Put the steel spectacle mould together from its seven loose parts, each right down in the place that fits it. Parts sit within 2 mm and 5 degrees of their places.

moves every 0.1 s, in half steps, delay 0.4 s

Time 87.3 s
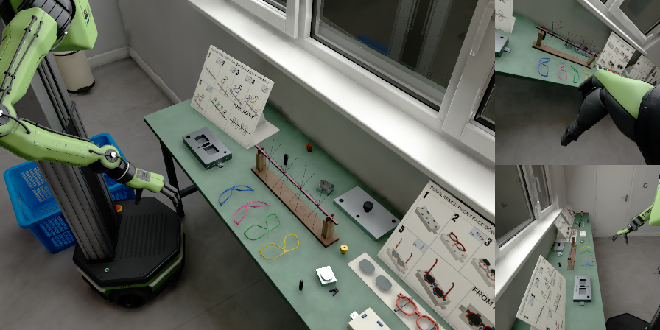C544 R417734460500600500600500510096t515488623i521606624m504606625r487607622e348634432

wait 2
Ri501500500r500489501
Ri502500500m501500500r500458494
Rm502500500r502437467
Rr503449447
Ri501500500r502477457
Rr501496479
Rr500499493
Rt500501500i500499500m500499500r500500495
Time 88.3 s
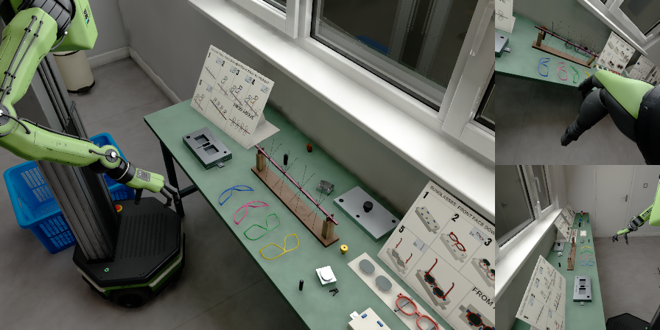C544 R417734460500600500600500510096t515488623i523605624m505606625r488563614e348634432

R513494495498506497500t500509501i500488501m500491500
R536486487494512492500t500511501i500485501m500488500r500501498
R555474480491520489500t500515501i500487500m500488500
R566466474489526486500t500513500i500489500m500488500
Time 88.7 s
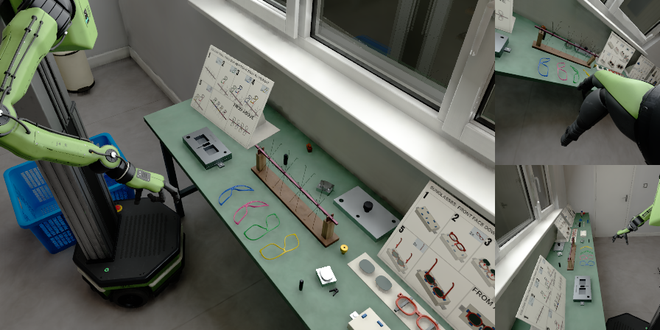C544 R417734460500600500600500509096t515488623i524605624m506606625r490539570e348634432

R570462473488530484500t500513500i500488500m500488500
R569458471489532483500t500514500i500488500m500488500
R565454472491532485500t500513500i500488500m501488500
R560452473491532485500t500510500i500495500m501488500
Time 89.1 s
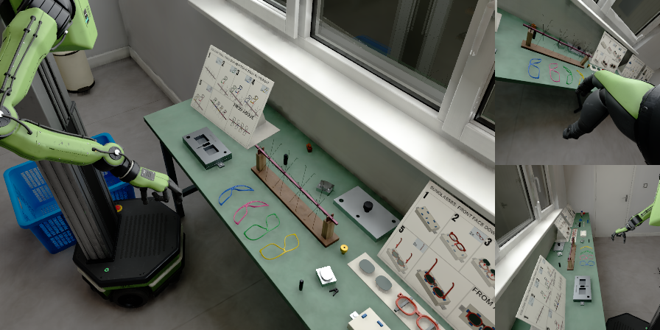C544 R424731457504600496600496501078t515499624i524591625m506595625r490540566e348636432

R557450476493532485500t500502500i500495500m500495500
R554446478493532485500t500502500m500495500
R551444478496532485500t500499500i500499500m500499500
R547444479497534487500t500507499i500497500m500495499r500500499
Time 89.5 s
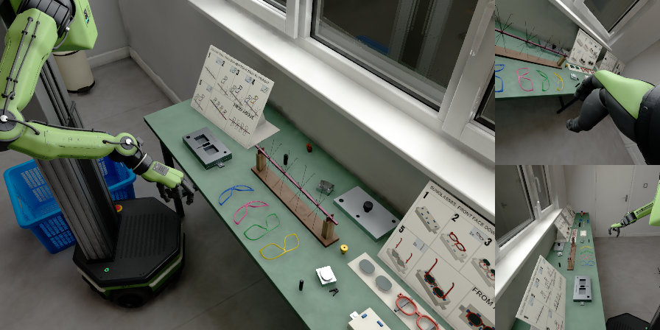C544 R438722451513598487597485480047t515516624i524576625m506580625r490540566e350641434

R542440480499534486500t500502500i500499500m500499500r501500500
R536438485500534487500t500506499i500497499m500497499r500500499
R529442485501530489500t500499500i500501500m500501500r500500501
R524446489501528489500
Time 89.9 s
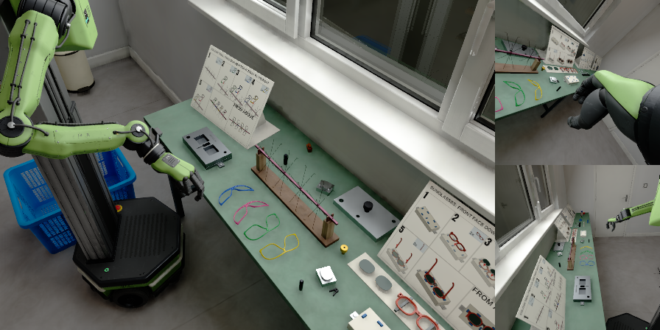C544 R449712446519596479588474460037t515520624i524572625m506572625r490540566e353648437

R517454489503524490500
R512462493502520493500
R506476495502512496500
hold
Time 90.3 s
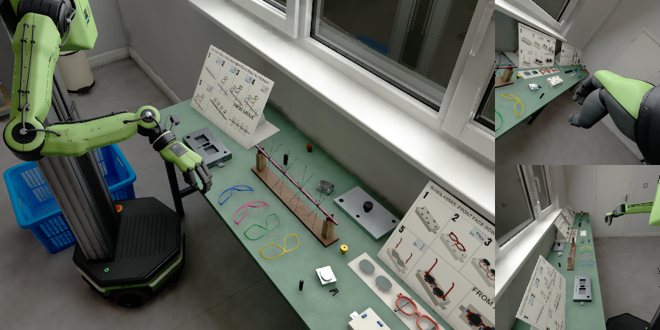C544 R456700442522594475573467440030t515525624i524570625m506570625r490540565e359655440

hold
R499498498500500500500
hold
B500500503
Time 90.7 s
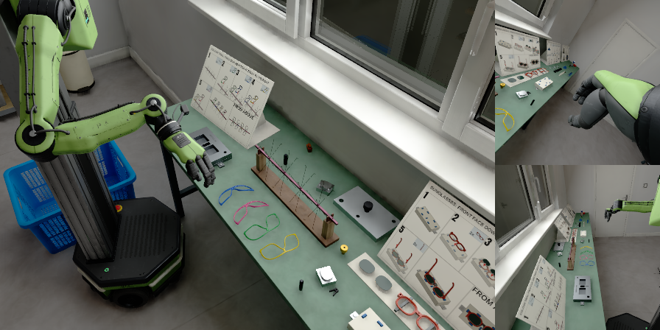C544 R459693441523593473562465430033t515523624i524571625m506571625r490540566e363658442

B500500513
B500500526
R502500503 B500500540
B500500551
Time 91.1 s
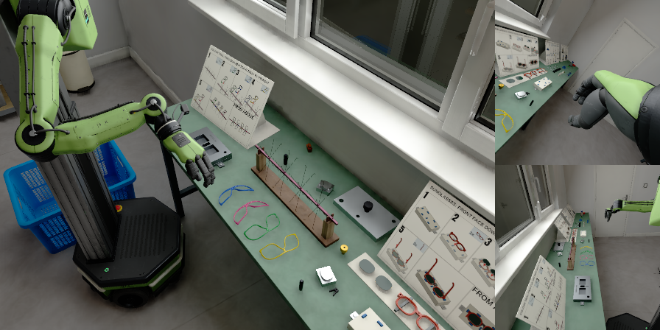C544 R459692440523593473561464430033t515523624i524571625m506571625r490540566e363658442

B500500561
R502498503 B500500569
B500500575
B500500579
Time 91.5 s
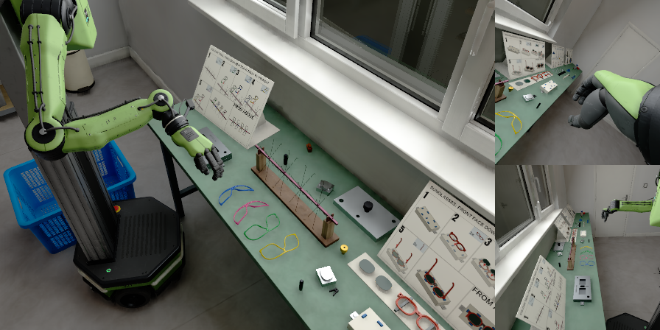C544 R466692448525593475566464434033t515523624i524571625m506571625r490540566e370658444

B500500581
B500500581
B500500577
B500500571
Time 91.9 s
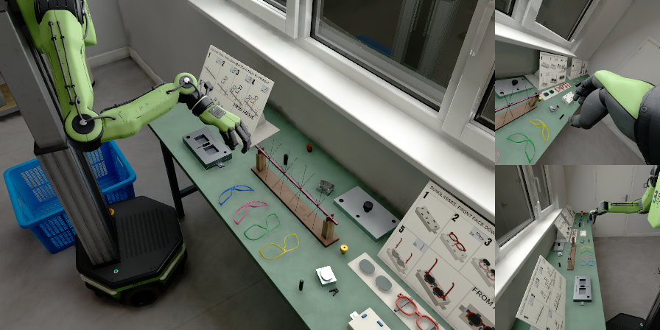C544 R484692476529594480577465447033t515523624i524571625m506571625r490540566e391658453

B500500564
B500500555
R499500498 B500500544
B500500532
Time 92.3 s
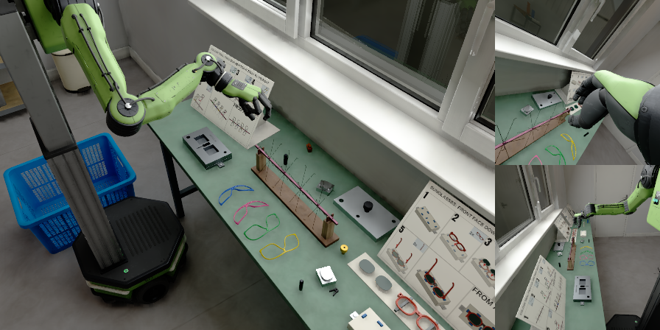C544 R498692512533594487587465466033t515523624i524571625m506571625r490540566e412658468

B500500519
R499500498
R499500496
hold
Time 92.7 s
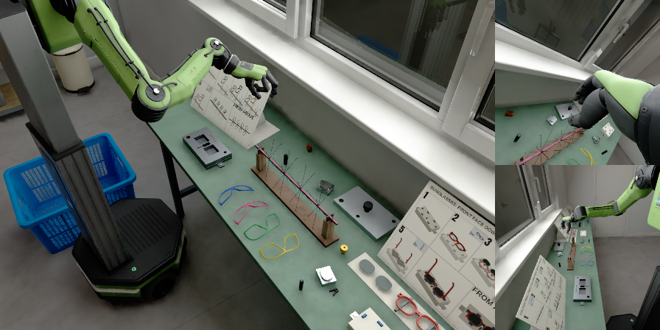C544 R503692539535593493592465481033t515523624i524571625m506571625r490540566e425658482

hold
hold
R521508491501508502500
R542518482504518505500
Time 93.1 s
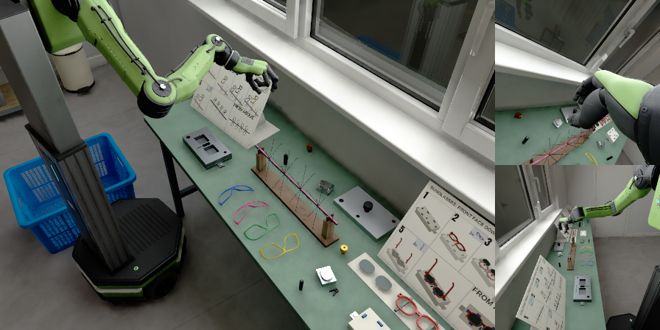C544 R503692544535593494592464484033t515523624i524571625m506571625r490540566e428658485

R558528480505526509500
R561536480506528511500
R559542487507528515500
R549546495509526518500
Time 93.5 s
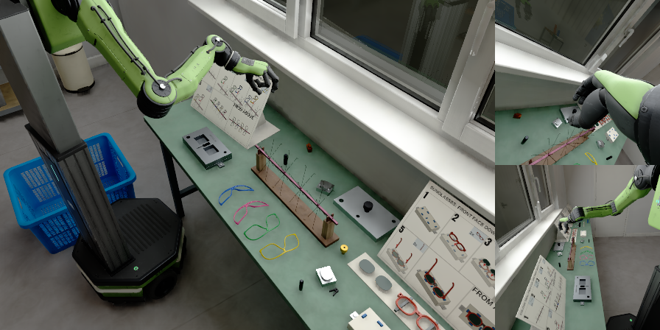C544 R505693543535593493592465482034t515523624i524571625m506571625r490540566e428658485

R537550509509522521500
R529552518509518521500
R521548530509514521500
R513542533508510519500
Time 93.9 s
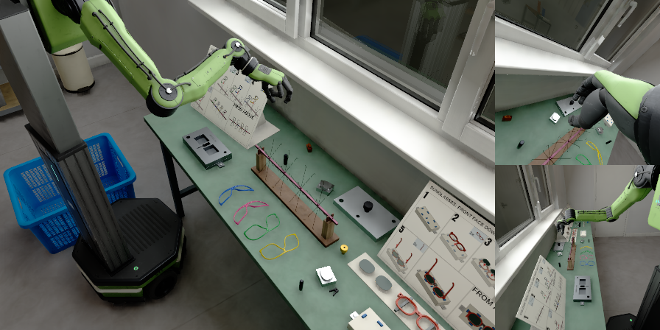C544 R516701539525596492589473464034t515523624i524571625m506571625r490540566e430667498

R505538532507504515500
R501532527506502511500
R499520516
R499506506501500502500
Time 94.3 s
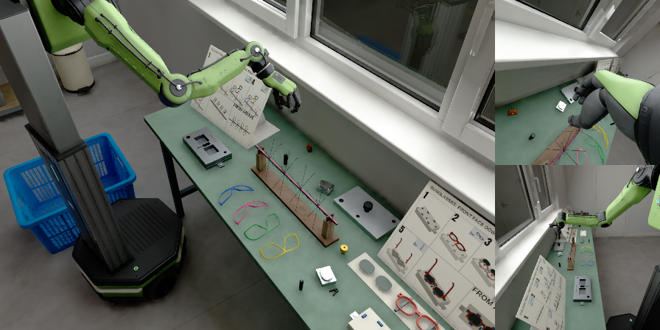C544 R522711543509600496586490450034t515523624i524571625m506571625r490540566e435671515

hold
hold
hold
hold
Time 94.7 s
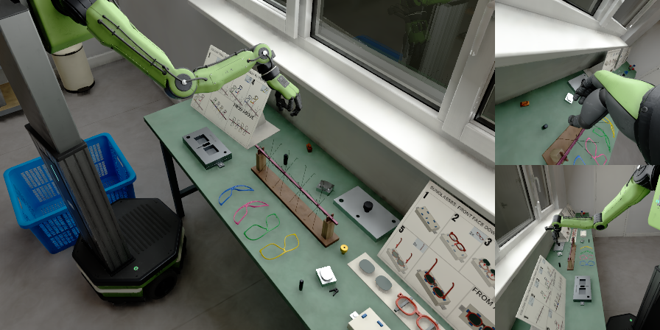C544 R523718549500600500586500448034t515523624i524571625m506571625r490540566e437672524

R500502500
R500510500e500510500
R500522500e500524500
R500536500e500538500
R500546500e500544500
R500554500e498546501
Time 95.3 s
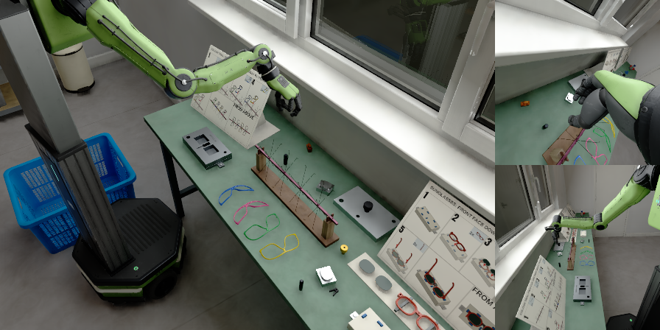C544 R523718549500600500586500448034t515523624i524571625m506571625r490540566e437672524

R500552500e500546503
R500550503e500546503
R500550503e498546501
R500548500e500546500
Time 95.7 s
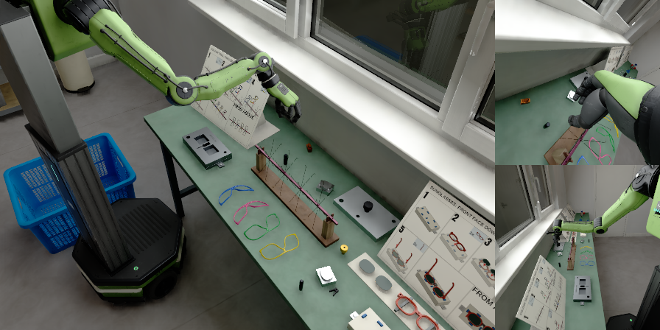C544 R523727549500600500586500448034t515523624i524571625m506571625r490540566e437679523

R500546500e500546500
R500546500e500546500
R498546501e500546500
R498544501e500546500
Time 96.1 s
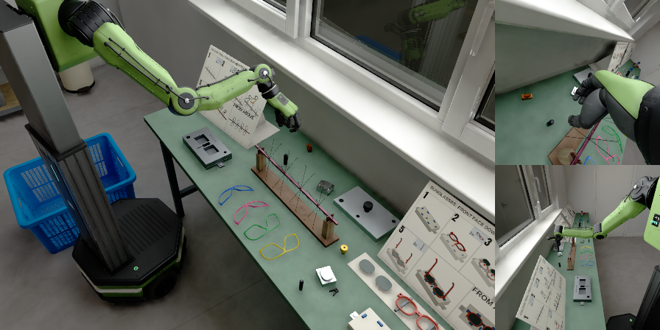C544 R523737549500600500586500449034t515523624i524571625m506571625r490540566e437689524

R501544502e500546500
R500548500e501546502
R500548500e500546500
R500548500e500546500
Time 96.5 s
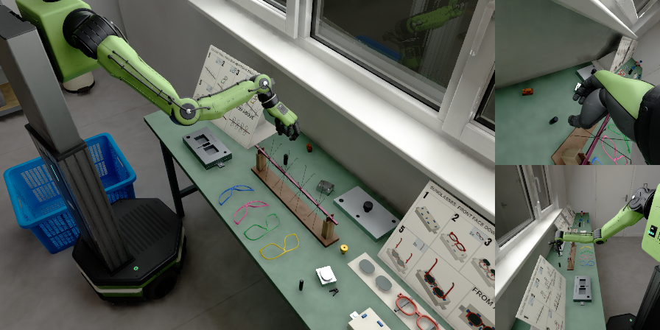C544 R523747549500600500586500448034t515523624i524571625m506571625r490540566e437698524

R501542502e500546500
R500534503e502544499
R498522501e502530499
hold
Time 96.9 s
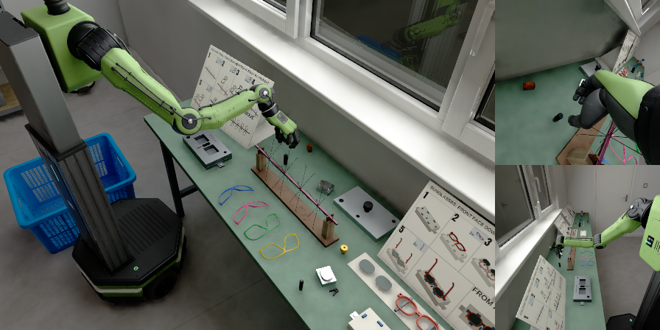C544 R523757549500600500586500448034t515523624i524571625m506571625r490540566e437708524

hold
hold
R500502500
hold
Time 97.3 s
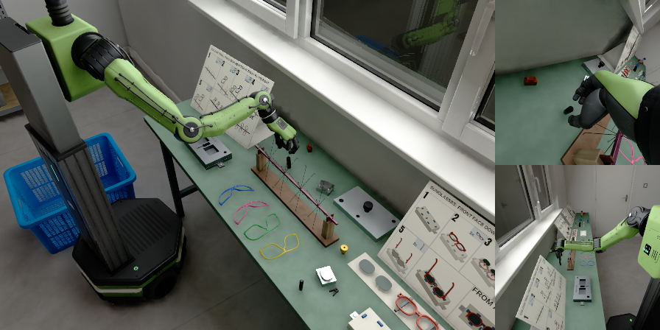C544 R523763549500600500586500448034t515523624i524571625m506571625r490540566e437717524

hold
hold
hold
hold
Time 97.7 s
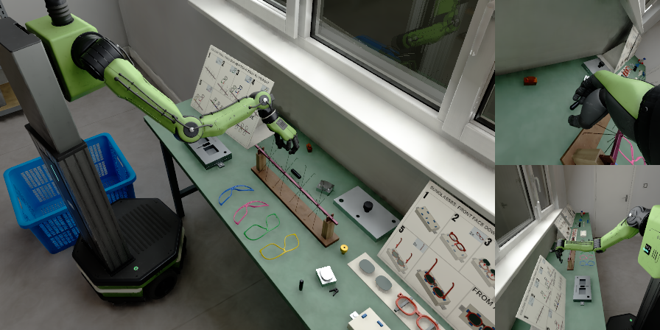C544 R523763549500600500586500448034t515523624i524571625m506571625r490540566e437717523

hold
R507478487498498494500t500496500i500504500m500504500
R515452471493498488500t500487500i500512500m500513500
R521430458491496482500t500481500i500518500m500519500
R521422458490494480500
R518414461488492479500
R513410467487492477500
R508414474488492479500
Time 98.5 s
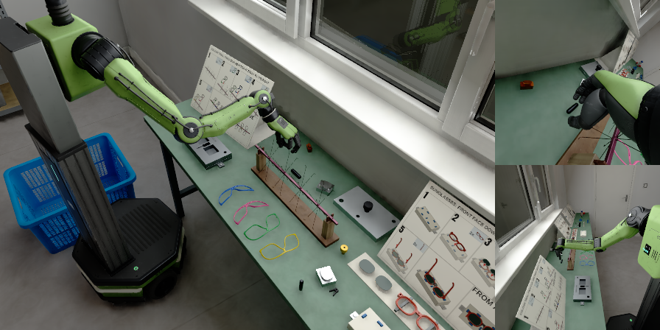C544 R525758546504600498586495449042t515518624i524576625m506576625r490540566e437716520

R504424482489492483500
R500440487491492485500
R499452493493492488500
R499474496495496494500
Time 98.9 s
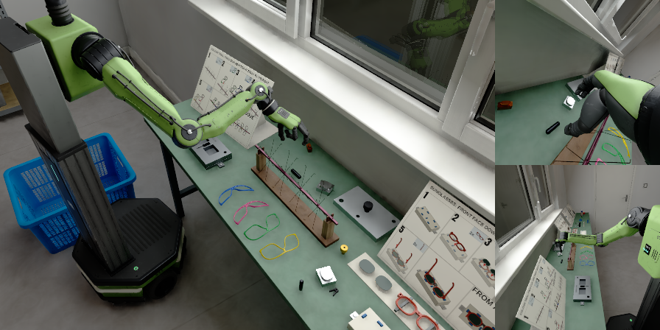C544 R529741538520598491586478455072t515503624i524590625m507590625r490540566e438711509

R500490500
hold
hold
B500500502
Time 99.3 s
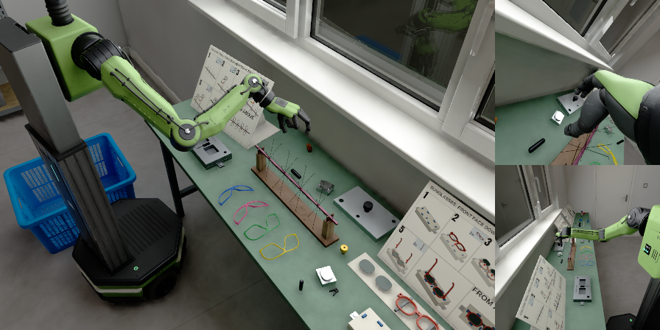C544 R530728535531594486586466462072t515503624i524590625m507591625r490540566e439705501

B500500511
B500500528
R500500503 B500500545
R499500506500500500500 B500500553
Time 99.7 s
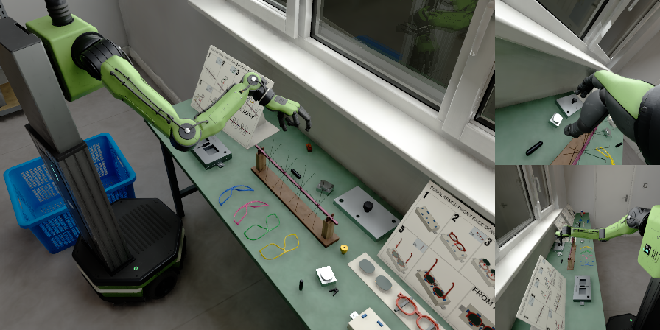C544 R530726535532594485586465462072t515503624i524590625m507591625r490540566e439705501

B500500547
R500498500 B500500531
hold
R501500494
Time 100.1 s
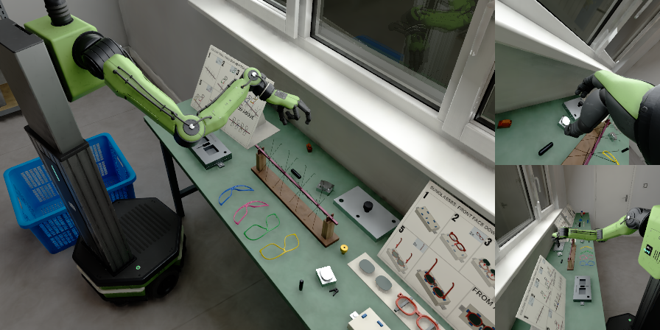C544 R531727548533594488588465468072t515503624i524590625m506591625r490540566e442705508

hold
hold
hold
hold
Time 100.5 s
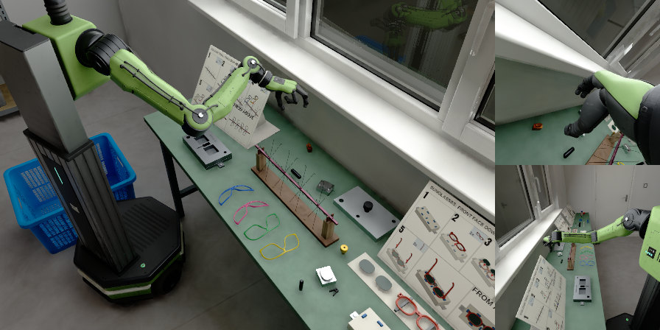C544 R530726568534594491591465477072t515503624i524590625m506591625r490540566e446705519

R500508500e500508500
R500522500e500522500
R500540500e500538500
R500550500e499546498
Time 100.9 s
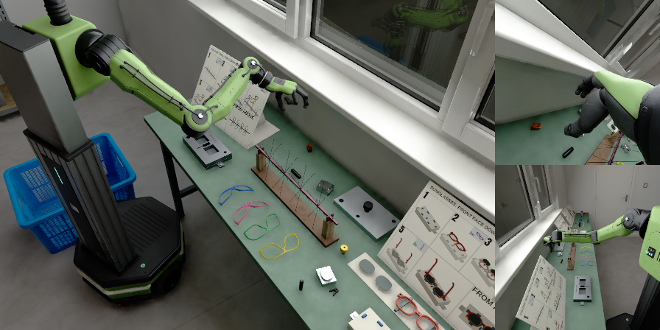C544 R530726566534594491591465477072t515503624i524590625m506591625r490540566e446705518

R500550500e500548500
R498540501e501544502
R498524501e501532502
hold
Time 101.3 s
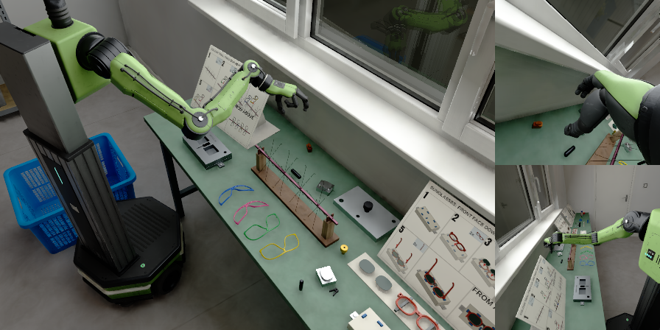C544 R530731566534594491591465477072t515503624i524590625m506591625r490540566e446709518

R500500500
hold
hold
hold
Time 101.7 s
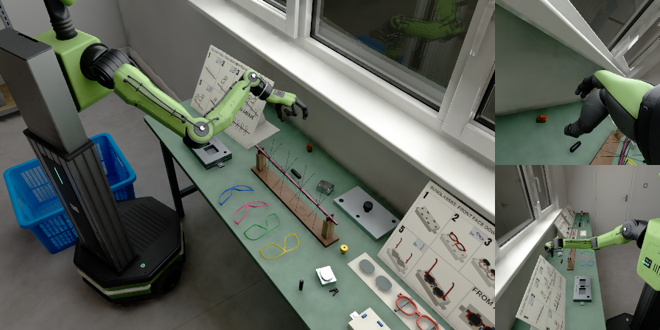C544 R530740566534594491591465477072t515503624i524590625m506591625r490540566e446718518

R510508487502510503500
R519514472506520505500
R525520460508528507500
R527524453509532508500
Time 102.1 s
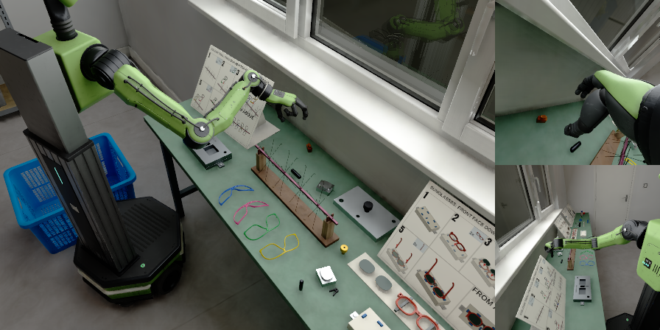C544 R530740566534594491591465477072t515503624i524590625m506591625r490540566e446718518

R526526452510536510500
R520526454510536510500
R514528453507534509500
R512528453507534509500
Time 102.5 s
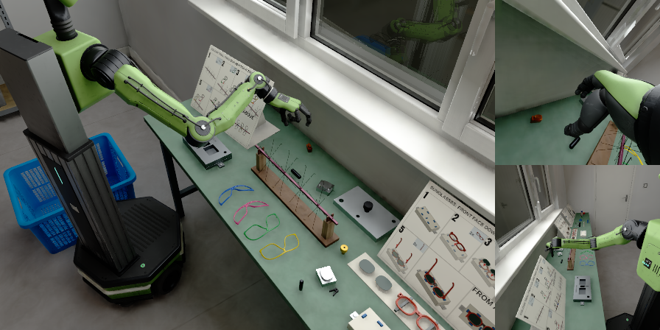C544 R534743560529595490587470462072t515503624i524590625m506591625r490540566e447717520

R507528454507536509500
R501528456507536509500
R496530460507534509500
R493532462506534511500
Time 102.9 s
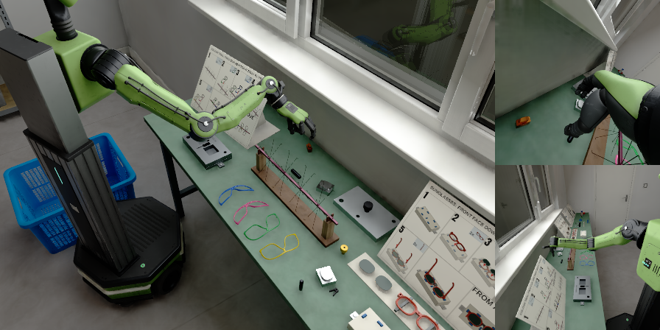C544 R538749551519598491577479439072t515503624i524590625m506591625r490540566e449716525

R489532463507534512500
R484530467507536512500
R479530470504534512500
R476532473504530512500
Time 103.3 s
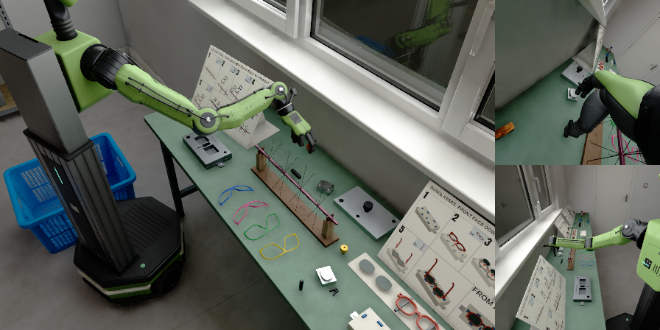C544 R538755542510599493560488421072t515503624i524590625m506591625r490540566e451715530

R478542479501518512500
R485548487499504508500
R489544493496492505500
R496528498497490502500
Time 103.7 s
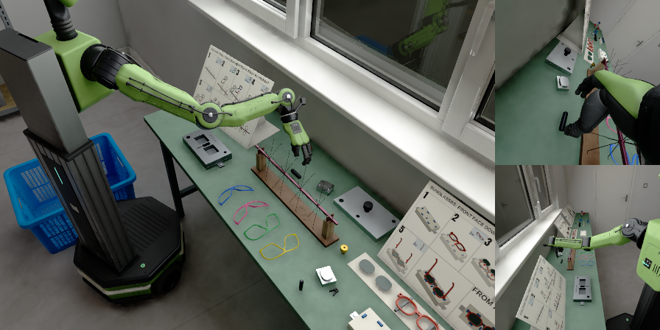C544 R534762536500600496540497408072t515503624i524590625m506591625r490540566e454712535

R497514500498492501500
R500504500
hold
hold
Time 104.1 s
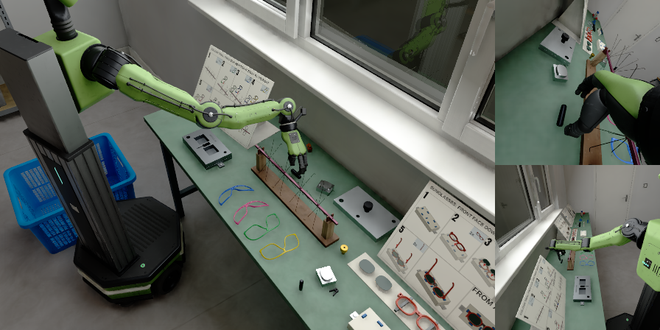C544 R531771533494600496538499408072t515503624i524590625m506591625r490540566e453713537

hold
R504516505502496499500
R506532508503490498500
R505544509503484498500
R504544505502484499500t500505500i500496500m500496500
R502534503502488499500t500506500i500498500m500498500r500500499
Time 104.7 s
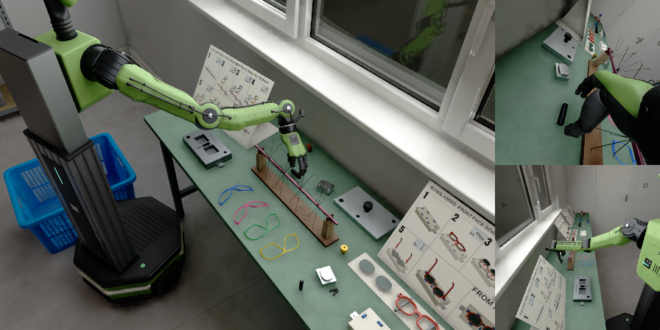C544 R531772533494600496540498409072t515503624i524590625m506591625r490540566e453714537

R501522502502492499500t500511500i500496500m500495500r500500498
R500512503t500503500i500499500m500499500r500500499
R498504501500498500500t500499500i500499500m500498500r500500501
Ri500499500r500500501
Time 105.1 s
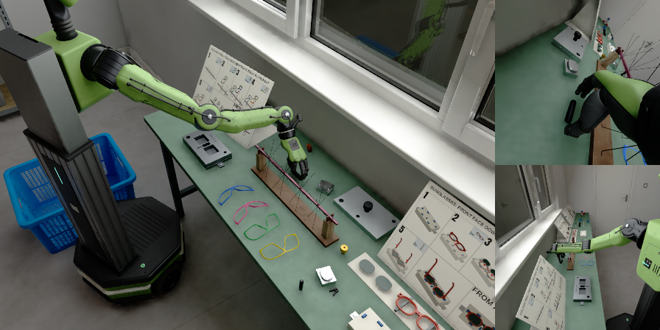C544 R532780534495600497549500413071t515504624i524589625m506590625r490540566e451716538

Rt500504500i500496500m500496500
Ri500495500m500495500
Ri500495500m500495500
Rt500504500i500495500m500495500
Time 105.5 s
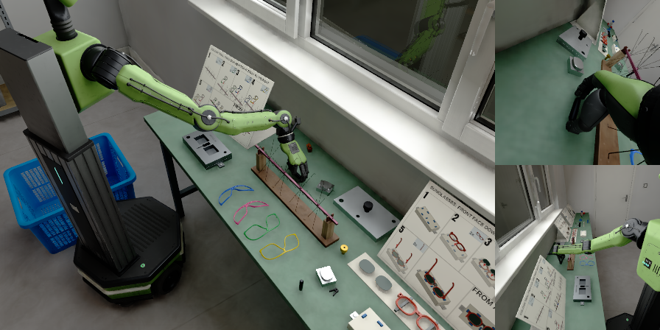C544 R532783535496600497552500414061t515510624i524587625m506586625r490540565e451717538

Rt500504500i500495500m500495500
Ri500495500m500495500
R500502500t500499500i500495500m500501500
Ri500495500m500501500
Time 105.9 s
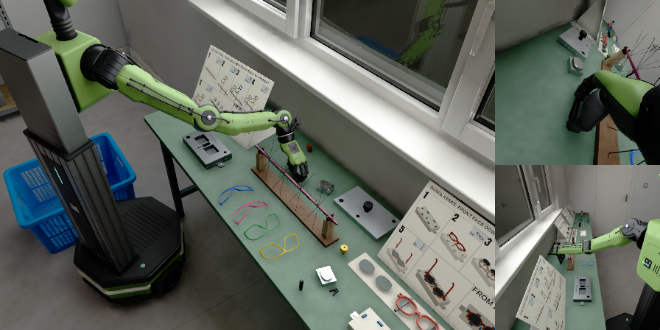C544 R532783535496600497552500415054t515513624i524583625m506582625r490540566e451717538

Rt500504500i500498500m500498500
Rt501512499i500496500m500494499r500500498
Rt501519497i499493499m500491498r500500497
Ri499492499
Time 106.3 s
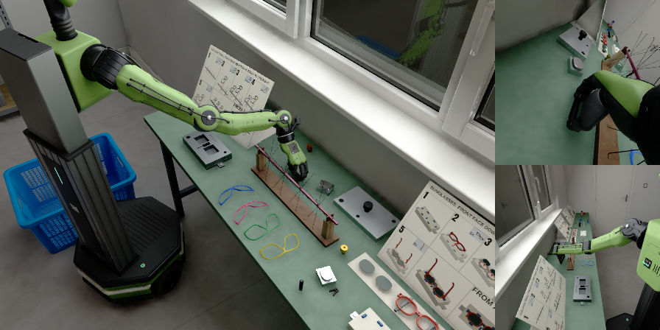C544 R532783535496600497552500415049t515515624i524580625m506578625r490540566e451717538

Rt501518497i499490499m500492499r500500497
Ri499489499r500500497
hold
Rr500500497
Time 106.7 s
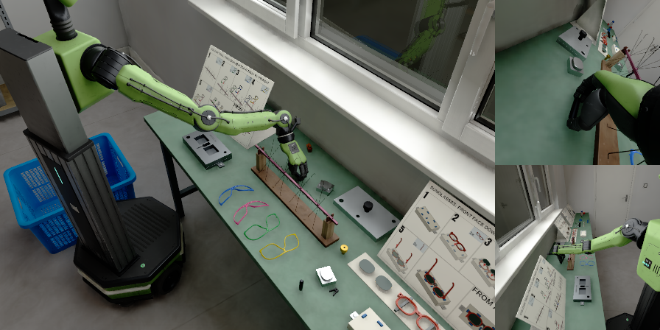C544 R532783535496600497552500414046t515517624i524579626m506576625r490540564e451717538

Rt502516497i498488498m500498499
R501500502
R501494502500502500500t503516497i498487498r500501498
R503484500500506500500
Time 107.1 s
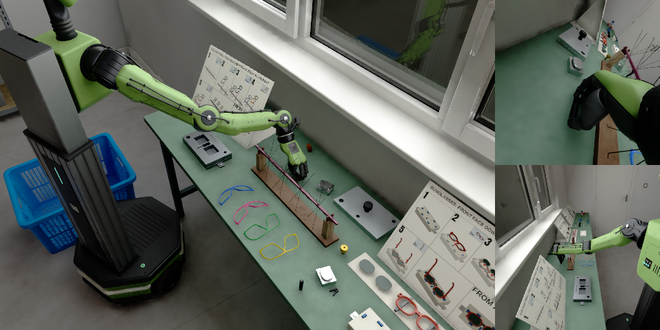C544 R532783535496600497552500414042t514518624i524579626m506572625r490540561e451717538

R502478499500508500500
R500480500500508500500m501499500r500501499
R500488500
R500494500
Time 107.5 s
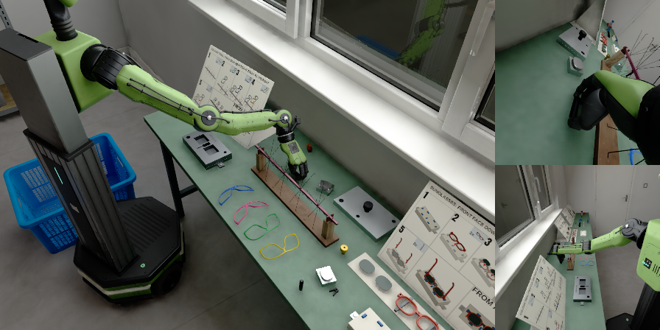C544 R532782535496600497551500414042t515519624i524580625m506571624r490541558e451717538

Rr500501499
hold
hold
R500470500500510500500
